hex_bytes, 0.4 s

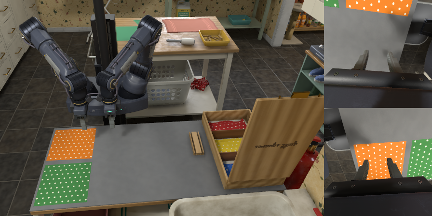R -334 830 924, 1 100 0, 11 0 -99, 45. L -211 830 939, 0 100 0, -12 0 99, 46. Base. Camera 946, 1 62 78, 100 -2 0

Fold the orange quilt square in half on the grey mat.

80D8007FF80080080096C7F380080180080080094F80077A800
